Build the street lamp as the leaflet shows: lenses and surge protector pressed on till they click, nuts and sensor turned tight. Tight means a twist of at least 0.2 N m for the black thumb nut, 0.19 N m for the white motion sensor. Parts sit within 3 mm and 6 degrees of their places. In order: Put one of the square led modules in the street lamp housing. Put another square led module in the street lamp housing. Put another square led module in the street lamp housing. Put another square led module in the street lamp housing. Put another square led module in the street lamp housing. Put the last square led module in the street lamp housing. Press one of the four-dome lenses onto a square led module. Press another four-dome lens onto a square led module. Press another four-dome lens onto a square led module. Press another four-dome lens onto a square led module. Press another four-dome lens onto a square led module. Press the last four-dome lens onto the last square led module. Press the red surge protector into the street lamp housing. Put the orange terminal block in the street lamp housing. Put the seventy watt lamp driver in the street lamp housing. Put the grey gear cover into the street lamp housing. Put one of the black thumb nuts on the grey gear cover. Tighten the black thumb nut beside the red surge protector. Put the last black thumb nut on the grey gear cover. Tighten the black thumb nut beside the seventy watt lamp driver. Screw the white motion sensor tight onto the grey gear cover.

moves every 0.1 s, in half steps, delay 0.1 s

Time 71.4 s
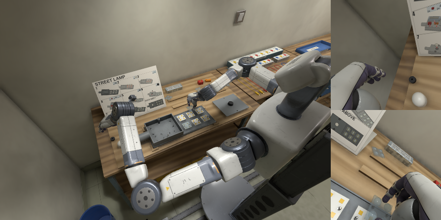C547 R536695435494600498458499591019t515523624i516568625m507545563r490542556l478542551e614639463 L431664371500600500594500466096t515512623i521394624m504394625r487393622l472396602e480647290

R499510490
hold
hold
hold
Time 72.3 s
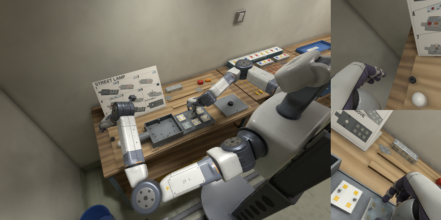C547 R535699433494600500458498591019t515523624i516568625m507545563r490542556l478542551e613640462 L431664371500600500594500466096t515512623i521394624m504394625r487393622l472396602e480647290

R500512500
hold
R500504500
hold
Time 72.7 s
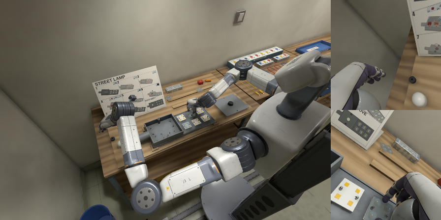C547 R535700432494600500457498590019t515523624i516568625m507545563r490542556l478542551e613641462 L431664371500600500594500466096t515512623i521394624m504394625r487393622l472396602e480647290

hold
R500512502
R500520502
R500526502
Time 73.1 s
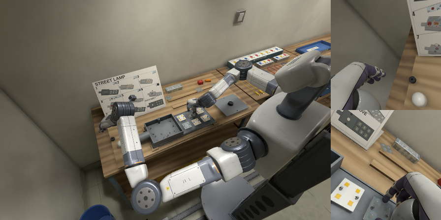C547 R535700433494600500457498590019t515522624i516568625m507545563r490542556l478542551e613641462 L431663371500600500594500466096t515512623i521394624m504394625r487393622l472396602e480647290

R500532500
R500534500
hold
hold
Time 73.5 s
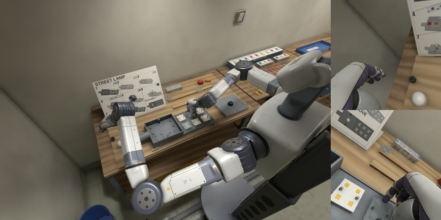C547 R535701432493600500458497591019t514522624i516568625m507545563r490542556l478542551e612642462 L432663371499600500594501466096t515512623i521394624m504394625r487393622l472396602e480646290

R500514502t502513498i501488497m500500501r500501500
R500500502500500498500t501505499i500497499m500499505r500499502l501498502 L496504504
R500496502t500496500i499507500m500500507r500498507l501498506
R502492502t500493501i499510501m500498508r500498508l501498507
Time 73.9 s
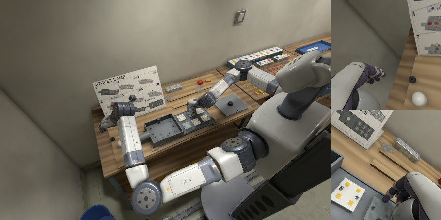C547 R535701432494600499458498591019t514522624i516568625m507545566r490542558l478541552e612641462 L431664371500600500594500466096t515512623i521394624m504394625r487393622l472396602e480647289

R505476509t501493501i499511501m500499507
R512460521r500500504
R522456557500500498500i500502500l500500502
R534464590l500500501
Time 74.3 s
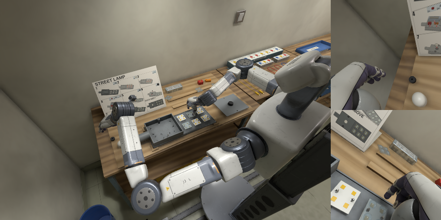C547 R536695435494600500458498591031t515515625i515579626m507543574r490540565l479539559e617637464 L431664371500600500594500466096t515512623i521394624m504394625r487393622l472396602e480647289

R541476617
R546488626500500498500t500501500
R545498630500500496500
R545506630500500496500
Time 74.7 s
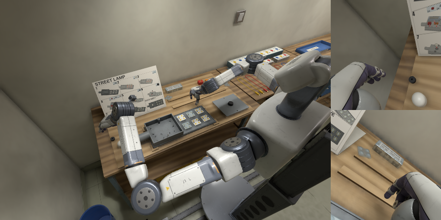C547 R544691458496600500458498591031t515515625i515579626m507543574r490540566l478539560e635634470 L431664371500600500594500466096t515512623i521394624m504394625r487393622l472396602e481647289

R544512628500500496500
R546514628500502496500
R544518626500502496500
R541520619
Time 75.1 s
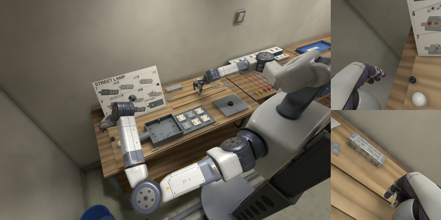C547 R553693483499600500458500591030t515515625i515579626m507543574r490540566l478539560e648634471 L431664371500600500594500466096t515512623i521394624m504394625r487393622l472396602e480647289

R533522596500500498500
R524520567
R512512534
R503504510
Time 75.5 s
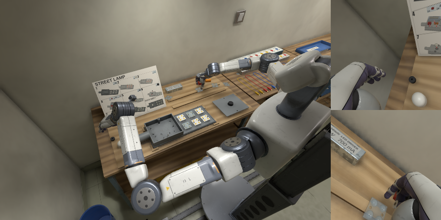C547 R560697501500600499458501591030t515515625i515579626m507543574r490540566l478539560e652636471 L431664371500600500594500466096t515512623i521394624m504394625r487393622l472396602e481647289

hold
hold
hold
R498518498
R498536498502500500500
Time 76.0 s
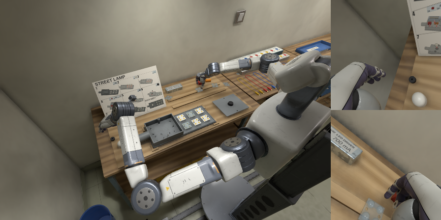C547 R559698501500600500458500591030t515515625i515579626m507543574r490540566l478539560e652636471 L431664371500600500594500466096t515512623i521394624m504394625r487393622l472396602e480647289

R500544498
R500538500
R500524500
hold
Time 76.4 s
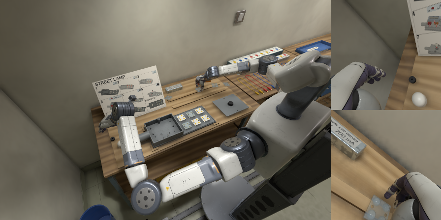C547 R559705501500600500458500591030t515515625i515579626m507543574r490540566l478539560e651640471 L431664371500600500594500466096t515512623i521394624m504394625r487393622l472396602e480647289

hold
hold
Rt500505500i500495500
hold
Rt500505500i500494500
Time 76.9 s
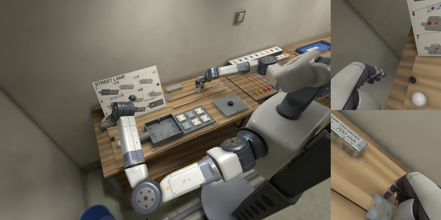C547 R559706501500600501458500591028t515517625i515577626m507543574r490540566l478539560e651640471 L431664371500600500594500466096t515512623i521394624m504394625r487393622l472396602e480647289

Rt500503499
Rt500507499i501492499m500500498r500500498l501500498
Rm500500497r500500497
Rt500509499i501491499m500500497l501500497
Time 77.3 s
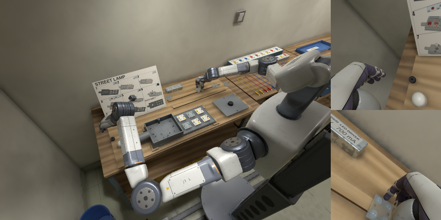C547 R559706501500600501458499591025t515519625i515574626m507543573r490540565l479539558e651640471 L431664371500600500594500466096t515512623i521394624m504394625r487393622l472396602e480647289

Rm500500497r500500497
Rt501508499i501492499r500501498l500501498
Rt501507499i501493499m500500498r500501498
Rt501508498i501492498m500500498r500501498l500501498
R500502498t501509498i501491498m500500497r500501498
R497490488t501510498i501489497r500501498l500500498
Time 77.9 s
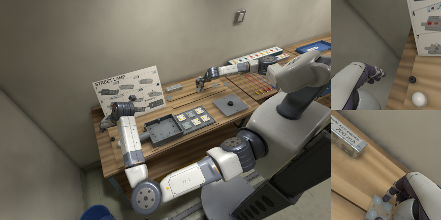C547 R559705501500600501458499591017t515524624i516570625m507544568r490541561l479540555e652639471 L431664371500600500594500466096t515512623i521394624m504394625r487393622l472396602e481647289

R495476473t501511498i501488497m500501498r500501498
R489464440500500502500t500513497i501487497m500501498r500501498l500501498
R482464407t501514497i502486497m500501498r500501498
R477468381500500502500t501515496i502485496m500500498
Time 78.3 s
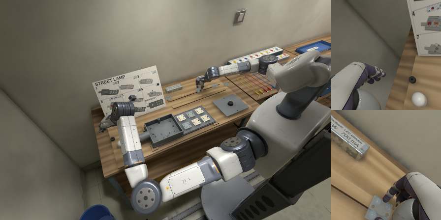C547 R558701493499600500458499591018t515524624i515569625m507544566r490542558l478541553e651637471 L431664371500600500594500466096t515512623i521394624m504394625r487393622l472396602e480647289

R475472370498500502500
R473478364498500502500t501516496m500500498r500500498l500500499
R473482364498500504500
R473486364
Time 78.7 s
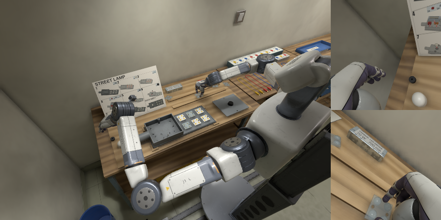C547 R553695468498600500458499591018t515524624i516569625m507545563r490543557l478541552e642636471 L431664371500600500594500466096t515512623i521394624m504394625r487393622l472396602e480647289

R475488364498502502500
R473492364498502502500
R473496366
R473504368498500502500
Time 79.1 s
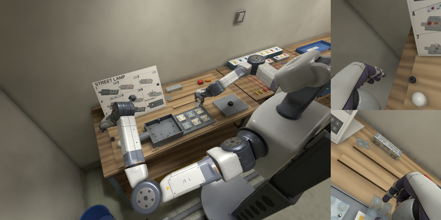C547 R548693441495600499459499591018t515524624i516569625m507545563r490543556l478541551e624638467 L431664371500600500594500466096t515512623i521394624m504394625r487393622l472396602e480647289

R476510374498500502500e398492460
R481520401e416488462
R487522436
R493520471500500500500
